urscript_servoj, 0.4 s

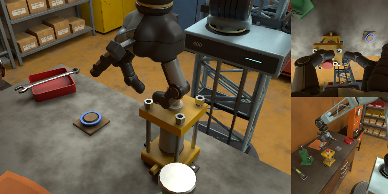R joints -10 19 -1 105 -4 57 105, 658 80 1088, -1 -6 -100, -7 -100 7, 26, tips 0 -26 158, 30 125 157, 0 23 160, -30 124 157. Torso joints 491. Base. Camera 1010 342 1398, -65 -49 -58, -61 79 0
servoj([-0.1719, 0.3313, -0.0123, 1.8392, -0.0698, 0.9923, 1.8413])
rq_move(212)
set_thumb([0.000, -0.026, 0.158])
set_index([0.030, 0.125, 0.157])
set_middle([0.000, 0.023, 0.160])
set_ring([-0.030, 0.124, 0.157])
set_torso([0.491])
set_base([0.000, 0.000, 0.0000])

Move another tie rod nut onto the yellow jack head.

servoj([-0.1726, 0.3378, -0.0129, 1.8466, -0.0710, 0.9772, 1.8417])
set_index([0.030, 0.124, 0.157])
set_ring([-0.030, 0.124, 0.158])
set_base([0.000, 0.000, 0.0004])
